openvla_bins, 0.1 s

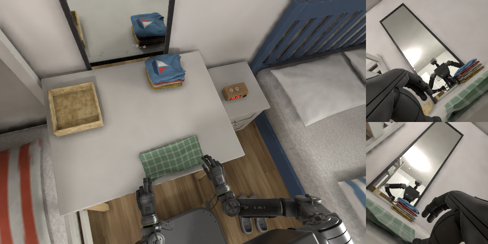R 91 173 943, -46 -49 74, -3 -83 -56, 36, tips 13 15 104, 20 63 105, 5 63 106, -9 34 55, -18 33 50. L -139 247 870, -24 -53 81, 3 83 55, 35, tips 12 -16 105, 20 -63 106, 5 -63 105, -8 -34 55, -18 -33 50. Base. Camera 1748, 15 -39 -91

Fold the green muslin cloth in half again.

132 127 127 127 129 128 112 128 128 128 128 128 128 128 128 128 128 128 128 128 128 128 127 127 124 124 129 127 109 128 128 128 128 128 128 128 128 128 128 128 128 128 128 128 128 128 128
